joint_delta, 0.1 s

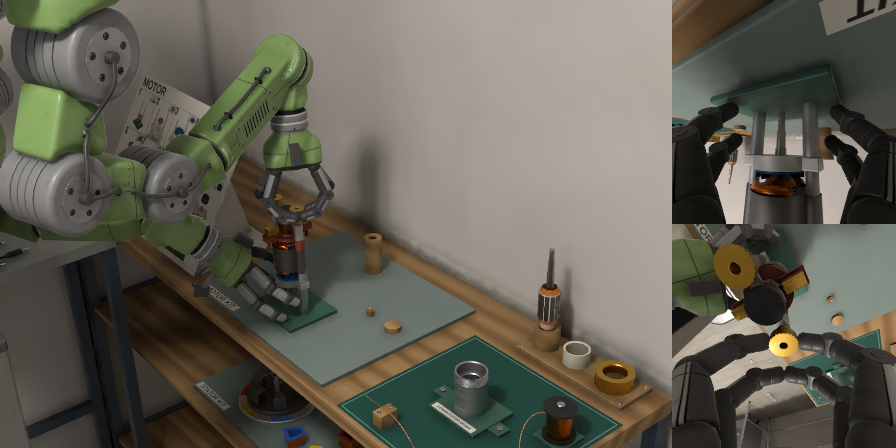R joints -19 -24 81 55 99 163 148, 431 -107 206, -6 -15 -99, 90 -44 1, 21, tips 19 -18 131, 18 19 132, -18 7 132, -18 -7 131. L joints -40 -12 -10 110 155 48 95, 429 -49 42, 66 -37 -66, 48 88 -1, 91, tips 18 54 146, 18 -54 146, -18 -54 147, -18 54 147. Torso joints 801. Base. Camera -329 -1300 927, 51 73 -46, 80 -59 -5

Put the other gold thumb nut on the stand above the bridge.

R502507505485498504496504t500496499i500503499m500504499r500496499 L491507494480475496526512t501499500i500487499m500499500r500500500 T499 B500500500
